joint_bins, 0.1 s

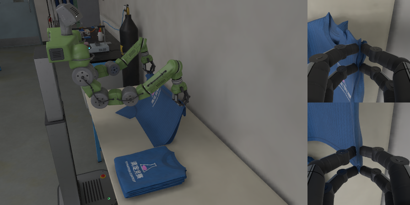R joints 12 26 51 52 120 152 106, 641 -302 272, 26 0 -97, 97 -1 26, 0, tips 18 -8 144, 18 8 144, -18 8 143, -18 -8 143. L joints 12 25 56 47 123 148 -70, 644 301 272, 25 0 -97, 97 0 25, 1, tips 18 10 145, 18 -7 143, -18 -8 144, -18 9 144. Torso joints 719. Base. Camera -1 -1530 982, 31 83 -46, 94 -35 0

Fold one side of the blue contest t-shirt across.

128 129 130 126 127 130 127 0 128 128 128 128 128 128 128 128 128 128 128 128 128 129 128 128 125 131 125 0 128 128 128 128 128 128 128 128 128 128 128 128 136 128 128 128
